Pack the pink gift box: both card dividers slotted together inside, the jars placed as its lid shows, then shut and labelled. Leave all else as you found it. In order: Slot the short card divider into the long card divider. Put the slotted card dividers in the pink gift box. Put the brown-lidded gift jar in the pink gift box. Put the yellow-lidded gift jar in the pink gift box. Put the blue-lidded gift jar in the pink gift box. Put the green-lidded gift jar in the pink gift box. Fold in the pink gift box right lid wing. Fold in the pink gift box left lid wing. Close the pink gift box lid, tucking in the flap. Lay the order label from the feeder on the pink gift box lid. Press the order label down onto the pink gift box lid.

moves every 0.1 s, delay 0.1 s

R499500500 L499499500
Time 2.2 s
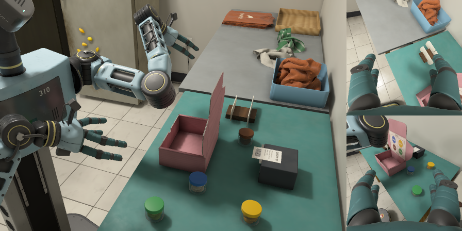C534 R457629417579542545552494414111t519434631i519566631m481566631r481434631e377662356 L506626556557571540568485429112t519566631i519434631m481434631r481566631e486622467

R499498500 L499497500
R499492500e500493500 L499492500e500493499
R498484500e500484500 L498484500e500485499
R498475500e501476500 L498475500e500477500
R498467500e504470499 L498468500e500471501
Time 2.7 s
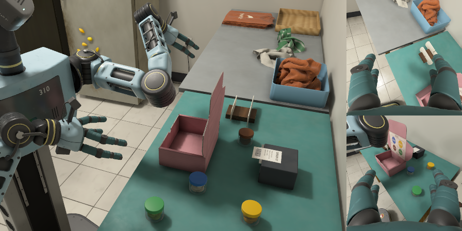C534 R457628417579543545552494414111t519434631i519566631m481566631r481434631e377660356 L507624555557572540568485429112t519566631i519434631m481434631r481566631e486620467

R499467500e503470500 L499467500e500470500
R499467500e502469500 L499467500e500470500
R499468500e501470500 L499468500e500470500
R499469500e500470500 L498469500e500471499
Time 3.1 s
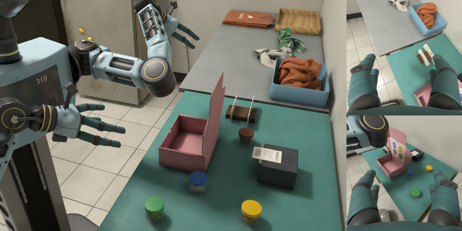C534 R457618417579543545552494414111t519434631i519566631m481566631r481434631e378651356 L507615555557572540568485429112t519566631i519434631m481434631r481566631e487611468

R498470500e500470500 L498469500e500471499
R498472500e499472500 L499471500e499472499
R498473500e499473500 L499472500e499473499
R499472500e500473500 L499473500e499473499
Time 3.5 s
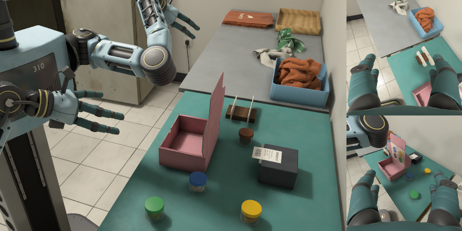C534 R457607417579543545552494414111t519434631i519566631m481566631r481434631e378640356 L507604555557572540568485429112t519566631i519434631m481434631r481566631e487599468

R499473500e499473500 L499473500e499474499
R499477501e495475501 L498477500e499476498
R499485501e494483501 L498485500e499483498
hold
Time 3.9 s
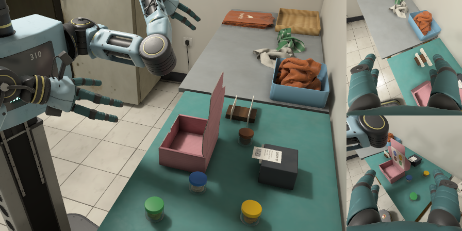C534 R457599417579543545552494415111t519434631i519566631m481566631r481434631e377632356 L507596555557571540568485429112t519566631i519434631m481434631r481566631e487591467

hold
hold
hold
R498499500 L499498501 B500501501
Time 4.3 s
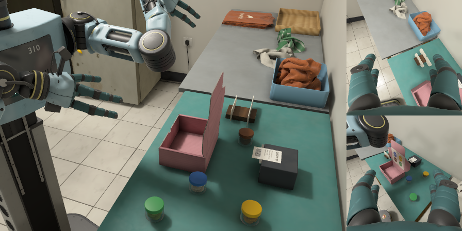C534 R457598417579542545552494414111t519434631i519566631m481566631r481434631e377631356 L506595555557572540568485428112t519566631i519434631m481434631r481566631e486591467

B503507505
B506518512
B510531520
B513541528
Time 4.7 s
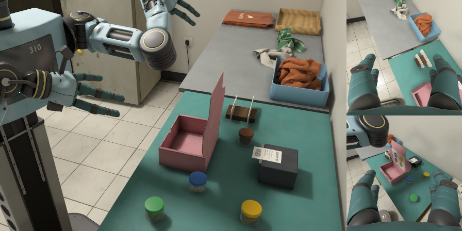C534 R460598420578542547553494416111t519434631i519566631m481566631r481434631e385631360 L507594560557571542570485430112t519566631i519434631m481434631r481566631e492591475

B516550534
B518557538
B519562541
B520563542
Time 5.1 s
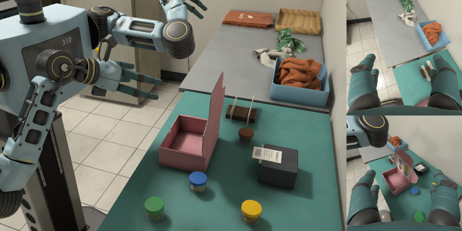C534 R480598440574543553560494420111t519434631i519566631m481566631r481434631e407631371 L515595583553572546576485436112t519566631i519434631m481434631r481566631e504591493

L498500501 B520563542
B519560541
B517555538
B515548533
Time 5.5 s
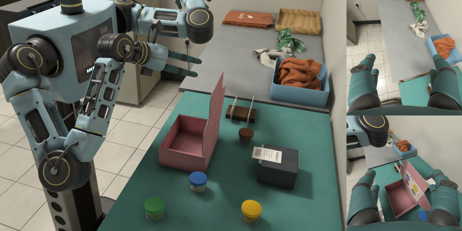C534 R507598473566543562571494429111t519434631i519566631m481566631r481434631e446631396 L522596619546572552583485447112t519566631i519434631m481434631r481566631e524590532

B512539526
B509528519
B506517511
hold
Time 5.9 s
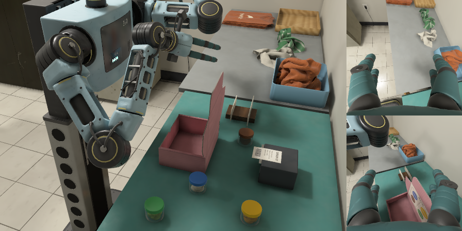C534 R518598490561543566575494434111t519434631i519566631m481566631r481434631e459631407 L523596638542572555587485453112t519566631i519434631m481434631r481566631e530590546

hold
hold
hold
hold
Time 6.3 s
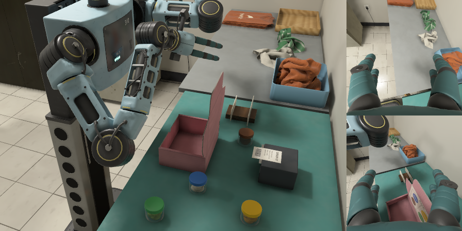C534 R518598491561542567575494435111t519434631i519566631m481566631r481434631e461631408 L522595638542571556587485453112t519566631i519434631m481434631r481566631e531591548

hold
hold
hold
hold
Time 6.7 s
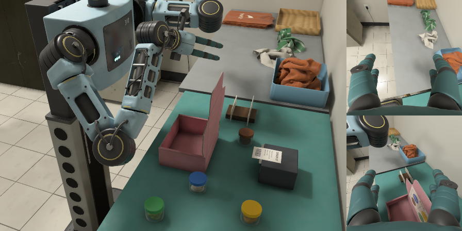C534 R519598492561543567575494435111t519434631i519566631m481566631r481434631e461631409 L523595639542572556587485453112t519566631i519434631m481434631r481566631e531591549

hold
L502497503502501500500
L508491507507502499500e499511505
L517483513513505498500e500522508
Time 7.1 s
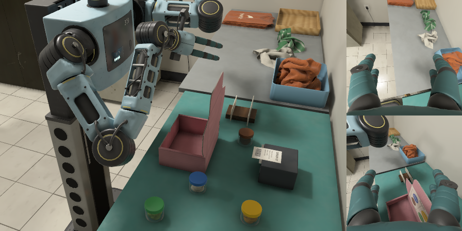C534 R518598491561543567575494435111t519434631i519566631m481566631r481434631e461631409 L523595639542571556587486453112t519566631i519434631m481434631r481566631e531591549

L527474516519508497500e499535514
L539466517525513496500e496543521
L552460513530518496500e492550526
L565459505534525497500e486558533
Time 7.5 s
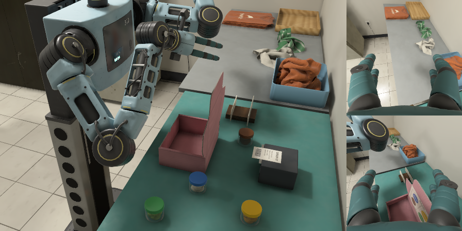C534 R518598491561543567575494435111t519434631i519566631m481566631r481434631e461631409 L532587644549558565582494443112t519566631i519434631m481434631r481566631e530603555

L578463490536532499500e478563539
L588474472535540502500e470565545
L593492453531547505500e462562549
L592516435526552509500e455556552
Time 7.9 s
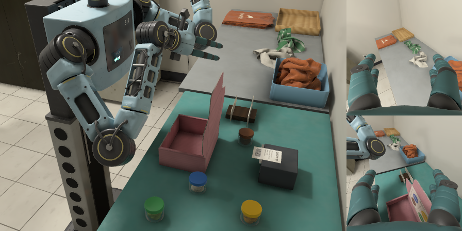C534 R518598492561543567575494435111t519434631i519566631m481566631r481434631e461631409 L554576643567536564564516425112t519566631i519434631m481434631r481566631e526617564

L583542421520556514500e449549554
L568566414512556519500e445540557
L551583416505552522500e442528560
L532592425497544525500e443514561
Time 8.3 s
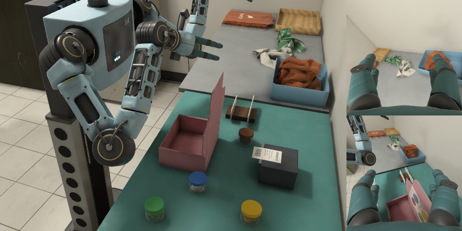C534 R518598492561543567575494435111t519434631i519566631m481566631r481434631e461631409 L582584621589535529512542410112t519566631i519434631m481434631r481566631e511633580

L515596437492535527500e447502558
L501594448488527528500e453493553
L490586459487520527500e461488545
L484574469487514525500e470486536
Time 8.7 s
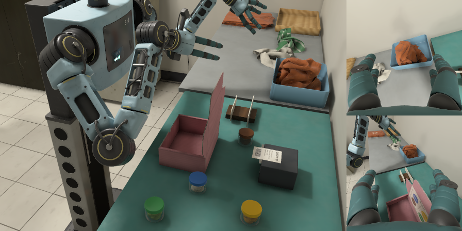C534 R518598492561543567575494435111t519434631i519566631m481566631r481434631e461631409 L590617598578561487461532414112t519566631i519434631m481434631r481566631e491636602

L482557479489510520500e478486527
L485539487492506515500e486489518
L490522492e492492511
L494510496e497496505
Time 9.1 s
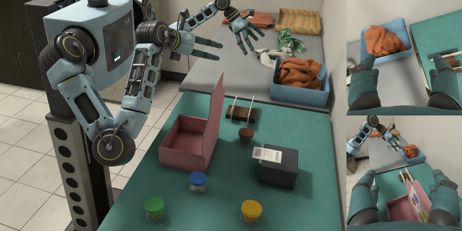C534 R519598492561543567575494435111t519434631i519566631m481566631r481434631e461631409 L585636591561574472447512416112t519566631i519434631m481434631r481566631e485632609

hold
hold
hold
hold
hold
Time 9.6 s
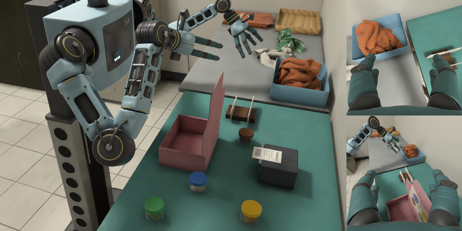C534 R519598492561543567575494435111t519434631i519566631m481566631r481434631e461631409 L585637590559575471446510416112t519566631i519434631m481434631r481566631e484632609

hold
L498498499
hold
L498498499
L498498499
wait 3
R502494488494499497500t500508500i500492500m500492500r500508500 L497501497501503501500t500492500i500508500m500508500r500492500
R506489475488497494500t500512500i500488500m500488500r500512500 L495503494502507503500t500488500i500512500m500512500r500488500
R512481459480495490500t500511500 L493506490503511504500t500488500i500512500m500512500r500488500
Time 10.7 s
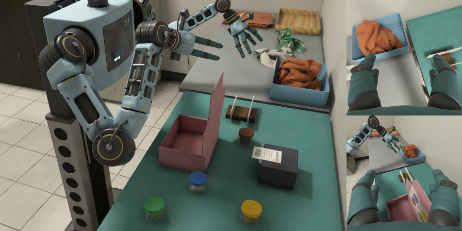C534 R519598491561543566576493435111t519436631i519565631m481565631r481435631e461630408 L584637590559575471446510417112t519565631i519435631m481435631r481565631e484632609

R515477448474493488500t500511499i500489499m500489499r500511499 L492508486504515505500t500489500i500511500m500511500r500489500
R517473441470491487500t500511500i500489500m500489500r500511500 L491510484504518506500t500489500i500511500m500511500r500489500
R517472438468490487500t500511500i500489500m500489500r500511500 L490510482504521506500t500489500i500511500m500511500r500489500
R517474436467488487500t500512500i500488500m500488500r500512500 L489512481503522507500t500489500i500511500m500511500r500489500
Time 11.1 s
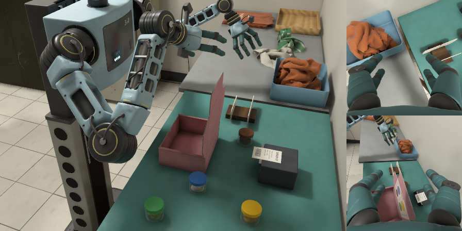C534 R523592477562551559577469445083t519451631i519550631m481550631r481450631e462621401 L582639586551579466434510425084t519549631i519449631m481449631r481551631e486630610

R516479435465487487500t500512500i500489500m500489500r500511500 L488512481502523506500t500489500i500511500m500511500r500489500
R514490435463486487500t500506500i500489500m500489500r500511500 L488513481502524506500t500489500i500511500m500511500r500489500
R511502437461485488500t500508499i500487499m500487499r500513499 L488512480501524505500t500488500i500511500m500511500r500489500
R507517441460484489500t500503500i500496500m500496500r500504500 L488513480500525505500t500493500i500512500m500512500r500488500
